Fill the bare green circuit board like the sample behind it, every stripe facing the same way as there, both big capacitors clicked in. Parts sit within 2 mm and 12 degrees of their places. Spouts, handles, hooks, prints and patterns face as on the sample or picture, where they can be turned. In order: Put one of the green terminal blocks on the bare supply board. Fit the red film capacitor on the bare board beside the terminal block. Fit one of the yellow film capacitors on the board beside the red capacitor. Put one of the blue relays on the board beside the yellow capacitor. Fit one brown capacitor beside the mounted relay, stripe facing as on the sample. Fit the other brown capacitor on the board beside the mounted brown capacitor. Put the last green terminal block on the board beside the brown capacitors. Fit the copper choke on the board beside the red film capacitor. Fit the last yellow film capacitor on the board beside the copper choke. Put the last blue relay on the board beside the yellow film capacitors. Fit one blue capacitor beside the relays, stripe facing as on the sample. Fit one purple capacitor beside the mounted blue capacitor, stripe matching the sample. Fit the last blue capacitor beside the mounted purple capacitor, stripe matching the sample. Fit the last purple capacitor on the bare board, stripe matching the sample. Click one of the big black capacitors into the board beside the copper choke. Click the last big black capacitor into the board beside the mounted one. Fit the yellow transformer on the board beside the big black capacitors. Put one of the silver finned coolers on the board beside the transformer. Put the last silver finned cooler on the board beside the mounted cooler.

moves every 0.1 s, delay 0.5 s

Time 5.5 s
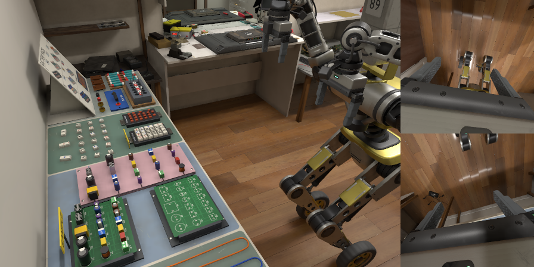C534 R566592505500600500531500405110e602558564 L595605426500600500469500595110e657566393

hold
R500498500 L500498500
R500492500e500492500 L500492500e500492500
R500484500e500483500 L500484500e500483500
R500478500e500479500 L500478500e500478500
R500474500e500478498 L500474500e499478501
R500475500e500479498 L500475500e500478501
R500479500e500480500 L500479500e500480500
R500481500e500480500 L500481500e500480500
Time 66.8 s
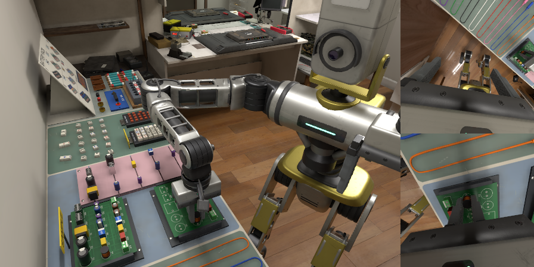C534 R498652371500600500409500460018e468596436 L567581318500600500425500566110e637541321

hold
R500502500
hold
hold
R500501500500500500510
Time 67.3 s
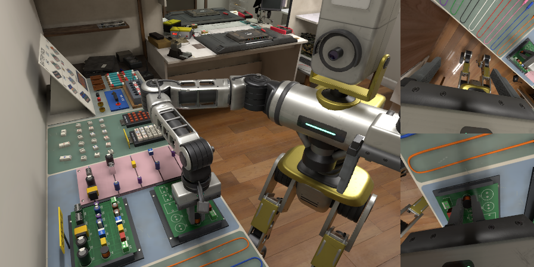C534 R498654371500600500409500460018e468597436 L567581318500600500425500566110e637541321

R500501500500500500509e499497500
hold
hold
R499493501
R498482502
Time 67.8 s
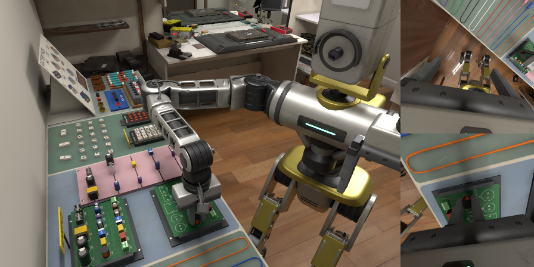C534 R498655371500600500408500460018e468597436 L567581318500600500425500566110e637541321

R491476510
R480478523
R470485533
R467494536
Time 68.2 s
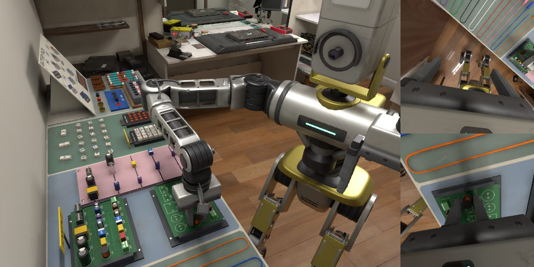C534 R498655371500600500409500460027e468596436 L567581318500600500425500566110e637541321

R467499537500500500497
R466501538500500500497
R466503538
R466504537
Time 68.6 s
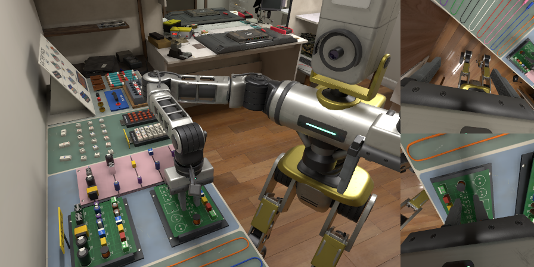C534 R492645378500600500408500460027e468593443 L567581318500600500425500566110e637541321

R466504537
R466505537
R466506537
R466506537
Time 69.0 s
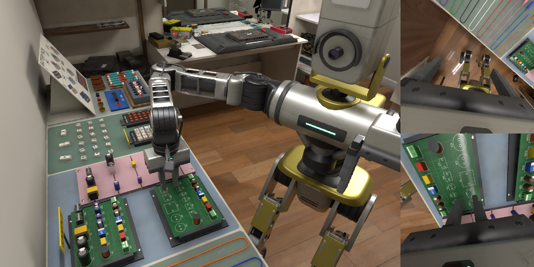C534 R477645395500600499408500460024e471595464 L567581318500600500425500566110e637541321

R467506536
R469507534
R475509527
R484511517
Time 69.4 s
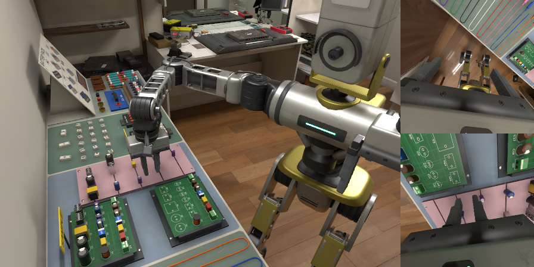C534 R462647411500600500408500460024e478596480 L567581318500600500425500566110e637541321

R492509508
R497504504
R499501501
hold
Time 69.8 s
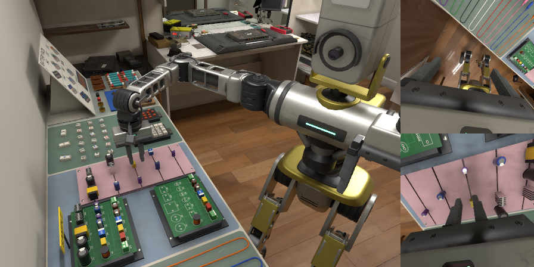C534 R448650427500600499408500460024e483596489 L567581318500600500425500566110e637541321

hold
R500506500
R501512500
R501512500
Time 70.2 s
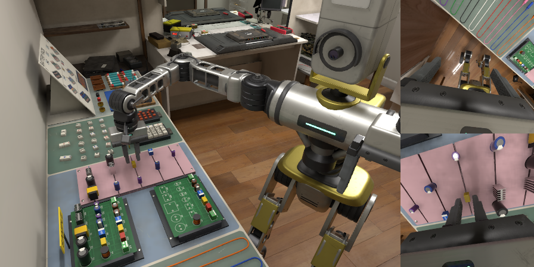C534 R444653430500600500408500460024e485596490 L567581318500600500425500566110e637541321

R500509500
R500505500
hold
R500500500500499500500
R500500500500499500476
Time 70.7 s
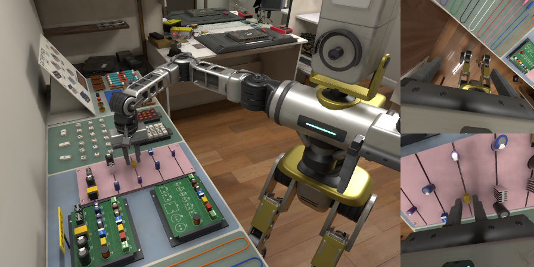C534 R445656430500600500408500460024e485597490 L567581318500600500425500566110e637541321

hold
hold
hold
hold
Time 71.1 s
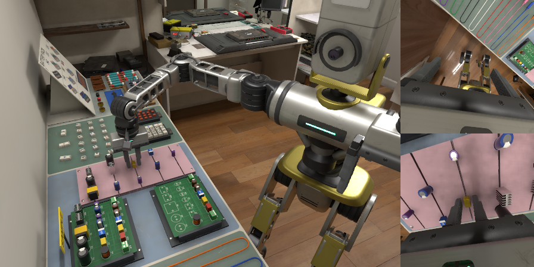C534 R445658430500600500408500460024e485597490 L567581318500600500425500566110e637541321

hold
R503489496
R509480490
R521482478
R531488468
R535493464
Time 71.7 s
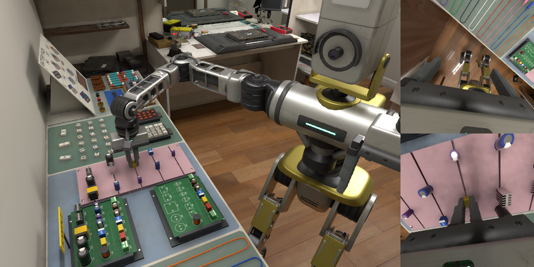C534 R445658430500600500409500459011e485597490 L567581318500600500425500566110e637541321

R536496463
R536498463e485498476 Le500501500
R536498463e484496472
R535498463e484496468
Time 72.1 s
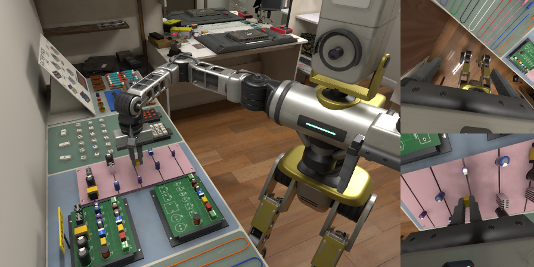C534 R451652423500600500409500459011e484596489 L567581318500600500425500566110e637541321

R536500463
R536500463500499500500
R535501464
R534502465
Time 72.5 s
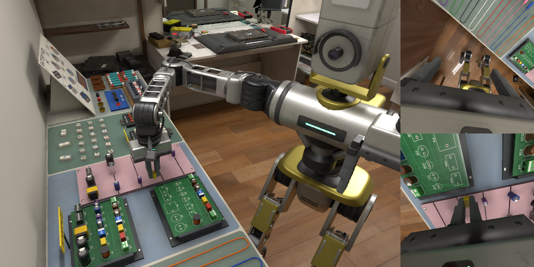C534 R467650407500600500409500459011e478596480 L567581318500600500425500566110e637541321

R531503468e494497458
R522506477
R512508487
R505506495
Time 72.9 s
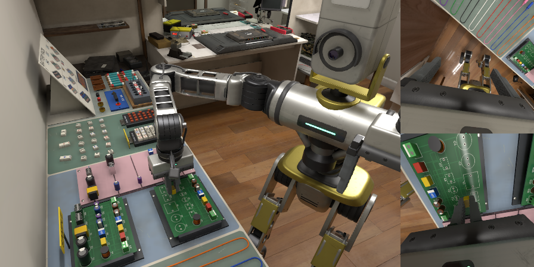C534 R483650391499600501409500458011e471595464 L567581318500600500425500566110e637541321

R501503498
hold
R500500500
hold
